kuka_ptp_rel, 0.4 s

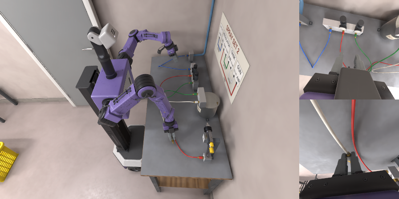R joints 135 -8 16 121 -56 -40 166, 409 -223 47, 10 -41 -91, 98 22 1, 15. L joints 119 85 80 126 -58 -105 75, 456 335 283, 38 0 -93, 0 -100 0, 34. Torso joints 734. Base. Camera 414 -701 1080, -14 62 -77, 99 7 -12

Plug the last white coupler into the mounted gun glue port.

R: PTP_REL {A1 12.30, A2 10.59, A3 -2.53, A4 4.80, A5 -6.14, A6 0.56, A7 -25.22}
R: GRIP(0.4)
L: PTP_REL {A1 -0.06, A2 -0.27, A3 -0.05, A4 -0.20, A5 -0.05, A6 0.07, A7 0.03}
